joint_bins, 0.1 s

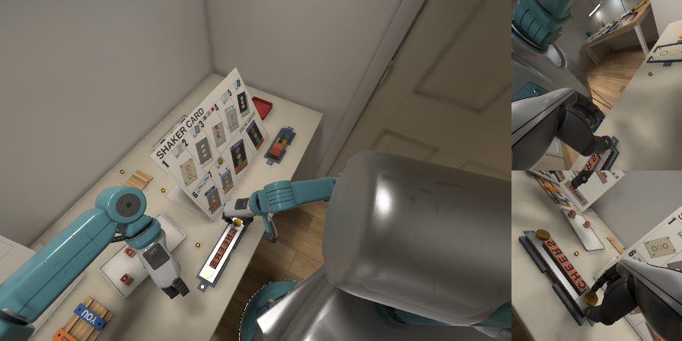R joints 47 16 -63 122 25 -88 34, 393 30 845, 0 0 -100, 74 68 0, 16, tips 11 26 124, 19 68 126, 7 44 70. L joints 103 54 -99 115 126 -99 -107, 325 243 943, -5 3 -100, 98 18 -4, 34, tips 15 -22 124, 24 -71 125, 6 -71 125. Torso joints 256. Base. Camera 167 146 1528, 43 -33 -84, -55 -83 4

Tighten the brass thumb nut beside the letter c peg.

128 128 128 128 128 128 128 18 127 130 128 130 126 128 128 128 128 128 128 128 128 128 128 128 90 128 128 128 128 128 128 128 128 128 128 128 128 128
